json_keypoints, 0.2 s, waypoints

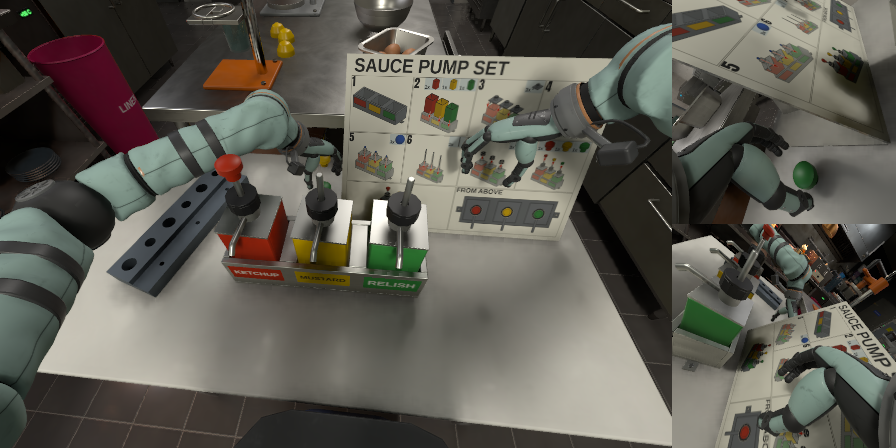R 539 -197 168, 0 1 -100, 49 87 0, 50, tips 12 8 104, 20 70 105, 5 70 105. L 630 88 52, 0 0 -100, -71 70 1, 59, tips 13 -3 104, 20 -75 105, 5 -75 105. Base. Head 6 41. Camera 190 8 479, 59 7 -80, 10 -100 -2
{"right": {"points": [539.7, -197.5, 288.4, 522.0, -227.2, 168.2, 556.7, -166.2, 168.5], "thumb": [12.4, 7.6, 104.4], "index": [19.7, 70.4, 105.4], "middle": [5.3, 70.2, 104.9]}, "left": {"points": [630.8, 87.5, 172.2, 602.3, 115.8, 52.4, 658.5, 60.0, 52.0], "thumb": [12.7, -3.3, 104.3], "index": [19.9, -75.1, 105.3], "middle": [5.4, -75.2, 105.3]}, "base": [0.0, 0.0, 0.000], "head": [0.099, 0.713]}

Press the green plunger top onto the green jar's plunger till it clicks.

{"right": {"points": [539.7, -197.3, 288.1, 522.1, -226.9, 168.0, 556.7, -166.1, 168.3], "thumb": [12.6, 7.0, 104.4], "index": [19.6, 70.3, 105.3], "middle": [5.2, 70.0, 105.0]}, "left": {"points": [629.9, 87.4, 167.4, 604.9, 112.2, 47.6, 653.9, 63.6, 47.3], "thumb": [12.7, -9.3, 104.3], "index": [19.9, -70.1, 105.3], "middle": [5.4, -70.2, 105.3]}, "base": [0.0, 0.1, 0.000], "head": [0.099, 0.714]}
